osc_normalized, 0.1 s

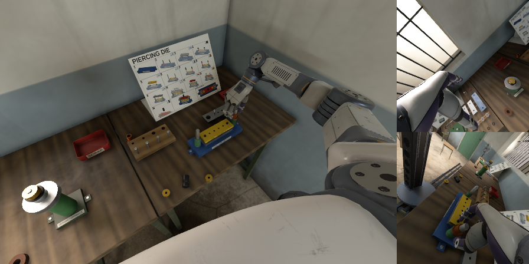R 528 -389 956, -3 0 -100, -18 98 1, 40, tips 15 19 124, 24 74 125, 6 74 125, -10 41 65, -22 39 59. L 358 514 1380, 0 0 -100, -100 0 0, 96, tips 15 12 123, 21 -106 124, 4 -106 125, -13 -107 122, -28 -104 102. Base. Head -24 53. Camera 117 -30 1513, 55 -24 -80, -41 -91 0

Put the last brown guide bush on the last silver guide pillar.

[0.000, -0.001, 0.051, 0.000, 0.000, 0.000, 0.16, 0.000, 0.000, 0.000, 0.000, 0.000, 0.000, 0.000, 0.000, 0.000, 0.000, 0.000, 0.000, 0.000, 0.000, 0.000, 0.000, 0.000, 0.000, 0.000, 0.000, 0.000, -1.00, 0.000, 0.000, 0.000, 0.000, 0.000, 0.000, 0.000, 0.000, 0.000, 0.000, 0.000, 0.000, 0.000, 0.000, 0.000, 0.000, 0.000, 0.000, 0.000, 0.000]
